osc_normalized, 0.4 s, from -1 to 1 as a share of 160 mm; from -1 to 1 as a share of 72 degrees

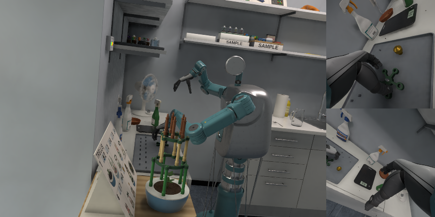R 411 -290 347, 0 0 -100, 100 0 0, 96, tips 15 -12 123, 21 106 124, 4 106 125. L 512 -2 38, 0 0 -100, -87 49 0, 69, tips 15 -5 124, 21 -89 125, 4 -89 125. Base. Camera 420 1710 607, 6 -98 -20, -99 -8 12

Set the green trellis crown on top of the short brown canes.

[0.000, 0.000, 0.000, 0.000, 0.000, 0.000, -1.00, 0.000, 0.000, 0.000, 0.000, 0.000, 0.000, 0.000, 0.000, 0.000, 0.000, -0.001, -0.094, 0.000, 0.000, 0.000, -0.44, 0.000, 0.000, 0.000, 0.000, 0.000, 0.000, 0.000, 0.000, 0.000, 0.000, 0.000, 0.000]
